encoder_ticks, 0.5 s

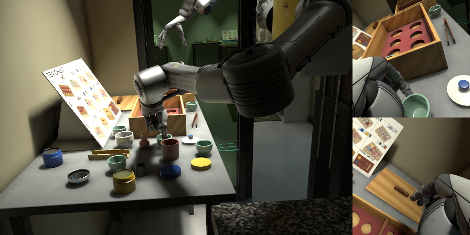R joints 12 133 -31 132 84 -21 48, 487 -492 284, 0 0 -100, 100 0 0, 104, tips 9 -10 133, 25 112 135, 7 113 135, -11 113 131. L joints 50 55 -62 116 83 -52 -8, 537 108 36, -17 -5 -99, -28 96 0, 29, tips 13 -17 134, 17 -78 135, 7 -47 76, -11 -43 69. Torso joints 706. Base. Camera 489 986 372, 0 -95 -30, -100 1 -5
2185,3561,1695,3550,2998,1805,2594,104,9,-10,133,25,112,135,7,113,135,-11,113,131,2618,2670,1340,3364,2996,1459,1957,29,13,-17,134,17,-78,135,7,-47,76,-11,-43,69,706,0,0,2048

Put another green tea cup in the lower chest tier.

2185,3561,1695,3550,2999,1805,2593,104,9,-10,133,25,112,135,7,113,135,-11,113,131,2680,2675,1371,3382,3086,1398,1925,14,14,-32,132,18,-65,133,7,-47,71,-11,-45,63,706,0,0,2048
